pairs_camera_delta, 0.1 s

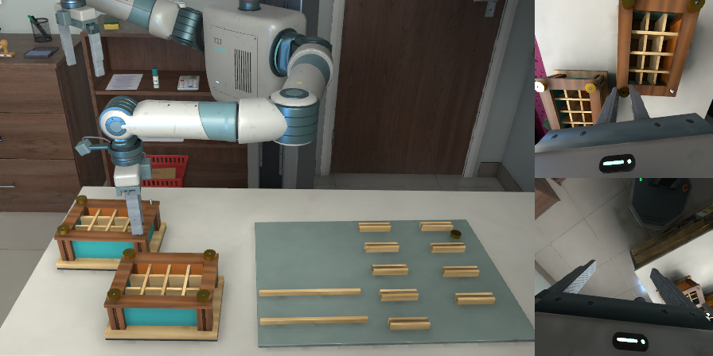R -516 -318 1438, -1 85 53, 77 34 -54, 128. L -288 103 1128, -1 85 53, -17 -52 84, 25. Base. Camera 801, 1 -85 -52

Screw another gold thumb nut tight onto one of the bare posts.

R: position x=+0 y=+1 z=+0 rotation rx=+0.1 ry=+0.0 rz=+0.0 | L: position x=+0 y=+0 z=+0 rotation rx=+0.1 ry=+0.0 rz=+0.1 grip=-10 | base forward=+0 left=+0 turn_left=+0.0
